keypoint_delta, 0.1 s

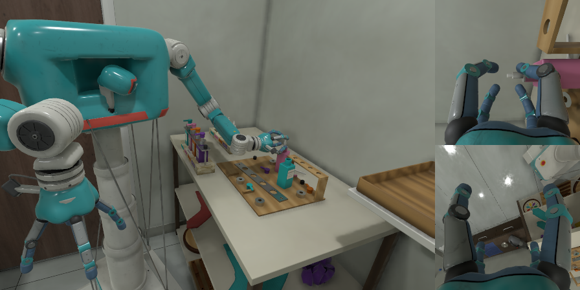R -227 328 308, 0 100 0, 75 0 66, 126, tips 0 -73 123, 72 0 123, 0 72 123, -72 0 123. L 302 381 953, 93 4 36, 24 70 -68, 41, tips 0 27 123, 27 0 123, 0 -28 123, -28 0 123. Base. Camera 542, 2 40 92, 100 -4 0

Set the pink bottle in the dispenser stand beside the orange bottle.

R500500500t500500500i500500500m500500500r500500500 L484472494501504498499497504t500500500i501500500m500500500r500500500 B500500500
